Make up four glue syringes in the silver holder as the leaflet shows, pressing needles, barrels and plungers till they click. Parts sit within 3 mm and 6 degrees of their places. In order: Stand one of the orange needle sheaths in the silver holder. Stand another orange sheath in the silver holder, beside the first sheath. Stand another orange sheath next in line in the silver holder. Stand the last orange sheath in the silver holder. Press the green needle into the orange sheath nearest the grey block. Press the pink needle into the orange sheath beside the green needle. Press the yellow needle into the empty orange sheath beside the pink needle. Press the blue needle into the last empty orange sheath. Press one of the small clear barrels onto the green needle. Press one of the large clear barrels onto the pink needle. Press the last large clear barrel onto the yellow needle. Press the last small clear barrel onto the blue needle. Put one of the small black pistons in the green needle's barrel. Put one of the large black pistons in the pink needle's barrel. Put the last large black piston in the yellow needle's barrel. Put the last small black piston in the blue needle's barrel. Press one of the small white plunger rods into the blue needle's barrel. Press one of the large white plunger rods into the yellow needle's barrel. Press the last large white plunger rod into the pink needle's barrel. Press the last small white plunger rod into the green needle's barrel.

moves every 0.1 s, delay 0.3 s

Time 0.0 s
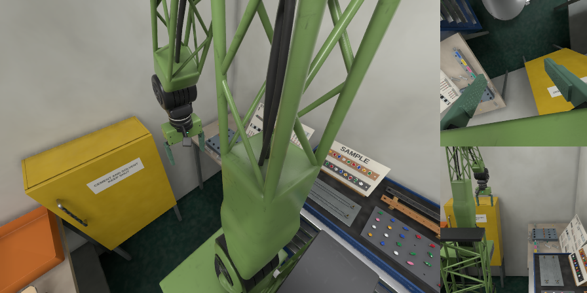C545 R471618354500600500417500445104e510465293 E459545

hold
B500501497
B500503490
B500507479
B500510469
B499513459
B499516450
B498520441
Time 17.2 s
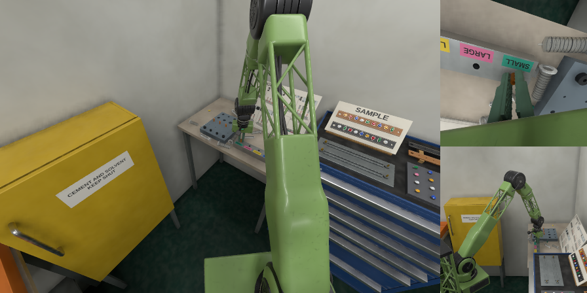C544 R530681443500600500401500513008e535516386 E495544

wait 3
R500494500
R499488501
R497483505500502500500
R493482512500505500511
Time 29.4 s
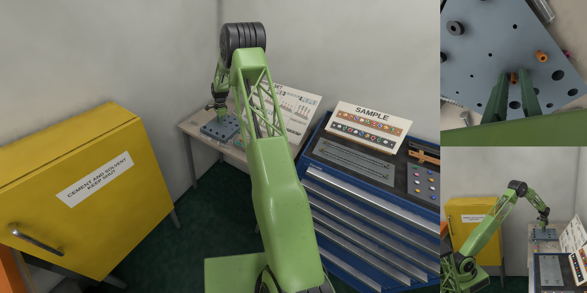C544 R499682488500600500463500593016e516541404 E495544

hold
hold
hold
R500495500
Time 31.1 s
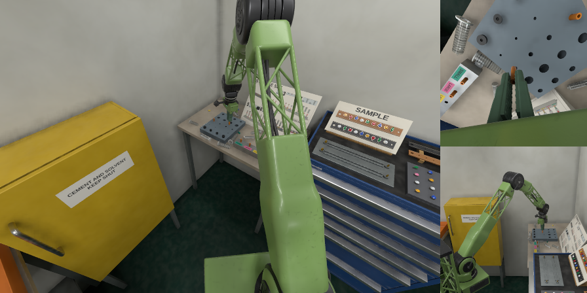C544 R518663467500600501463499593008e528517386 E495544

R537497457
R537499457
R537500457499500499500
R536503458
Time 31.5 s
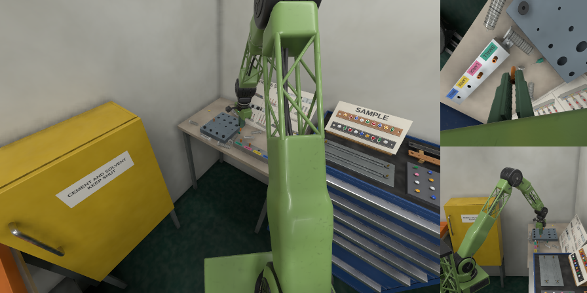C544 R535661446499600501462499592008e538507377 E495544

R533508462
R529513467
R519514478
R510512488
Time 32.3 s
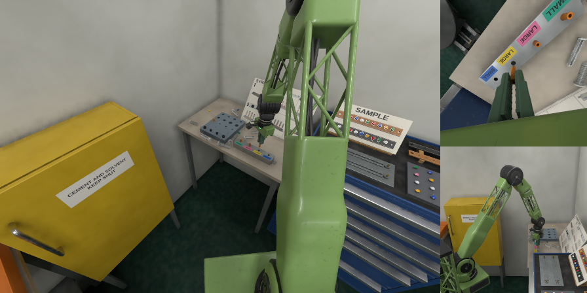C544 R554668424500600500462500592008e551502371 E495544

hold
R501506501
R501512501500500501500
R500515500
R500513500
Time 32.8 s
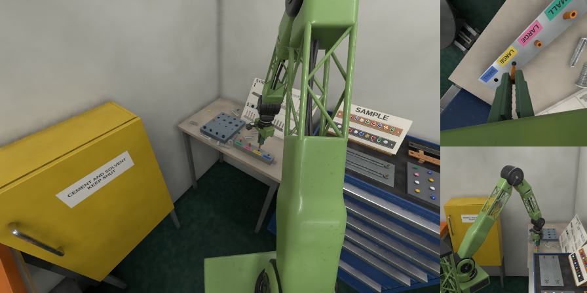C544 R554669425500600500462500592008e551503372 E495544

R500512500
R500514500
R500515500
R500514500
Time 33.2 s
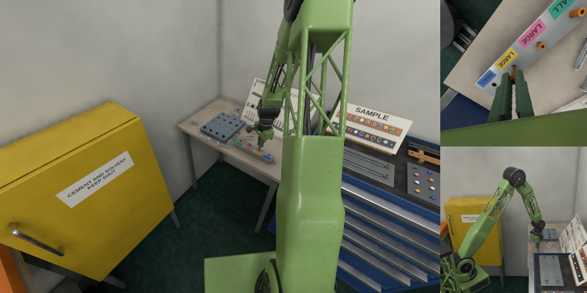C544 R554675425499600500462500592008e552507376 E495544

R500508500
R500503500
hold
hold
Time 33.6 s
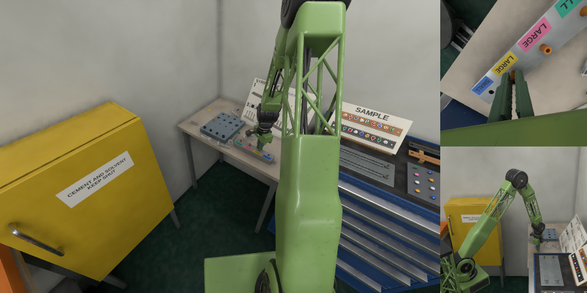C544 R554680424499600500462500592008e552510380 E495544

R500500500500500500510
R500500500500500500509
hold
hold
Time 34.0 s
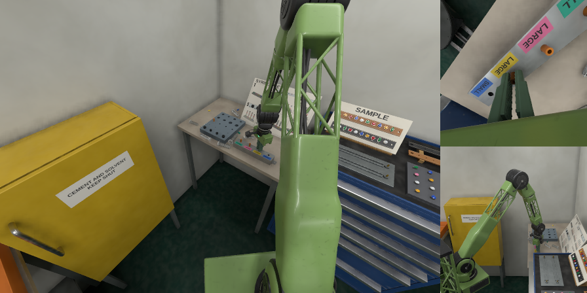C544 R554680425499600500462500592008e552510380 E495544

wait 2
R500494500
R499486501
R496479504
R491477510500500500511
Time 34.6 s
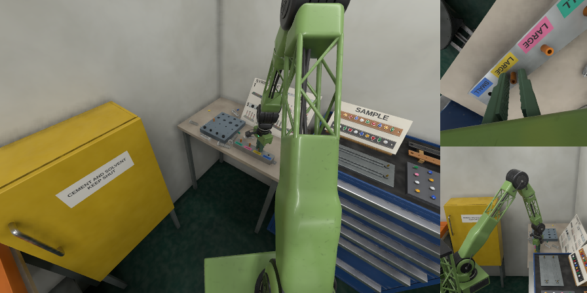C544 R554680424499600500462500592017e552510379 E495544

R480483522
R470491533
R464497539
R463497540
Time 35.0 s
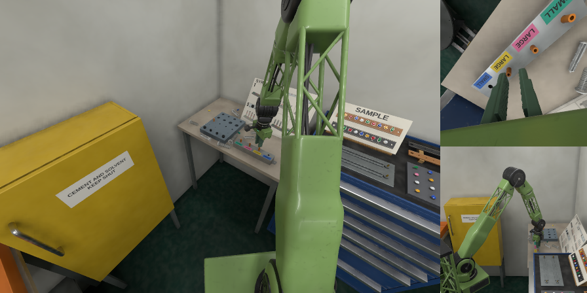C544 R550671430499600500462500592028e548506376 E495544

R463498541
R462498542
R463498541
R463498541
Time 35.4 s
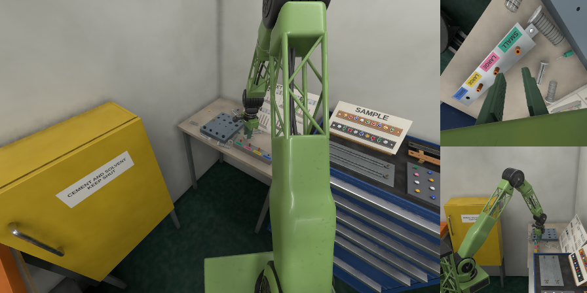C544 R535670446500600499462500592028e538511381 E495544

R463498541
R462498541
R462498541
R462498541
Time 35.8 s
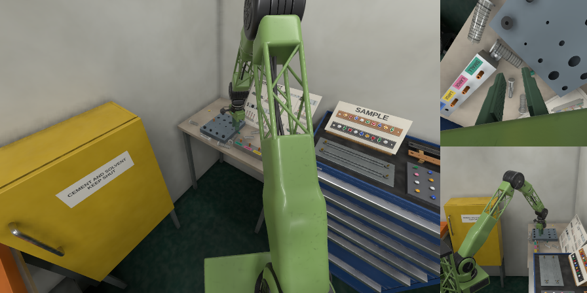C544 R517669466500600499462501592028e529519388 E495544

R463499541
R464499540501501500500
R466500537
R470502532
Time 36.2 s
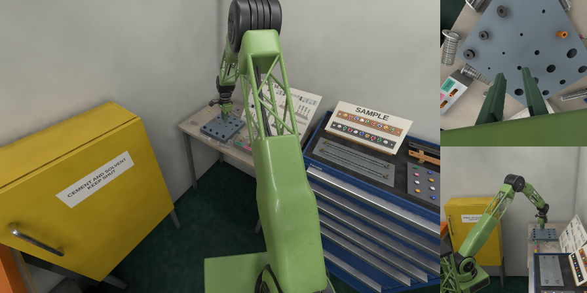C544 R502668482500600499462501592028e519529396 E495544

R480507522
R490510512
R497510504
R499507501
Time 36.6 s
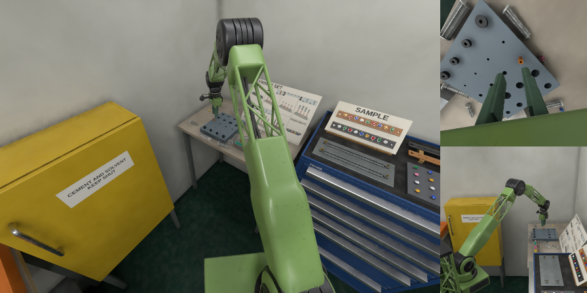C544 R490670496500600500463500593028e512540402 E495544

R500504500
hold
hold
hold
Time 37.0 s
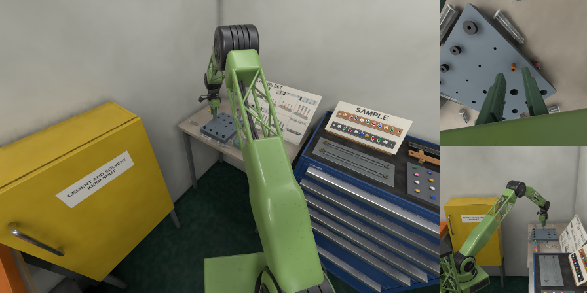C544 R489672496500600500463500593028e511542404 E495544

R500505500500500500492
R500511500
R500516500
R500517499
R500515500
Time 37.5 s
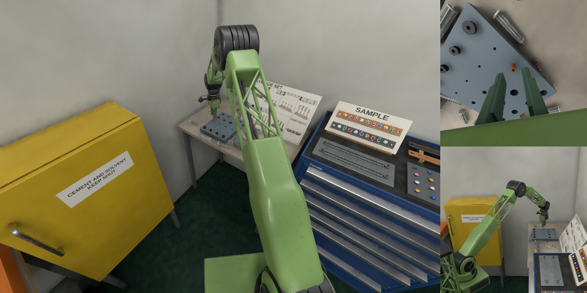C544 R489673496500600500463500593021e511544405 E495544

R500511500
R500506500
R500504500
hold
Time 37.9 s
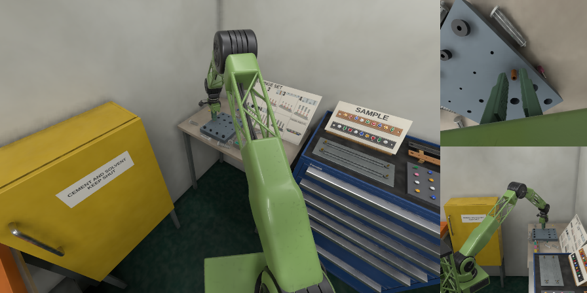C544 R489680496500600500463500593020e511547407 E495544

R500501500500500500480
hold
hold
hold
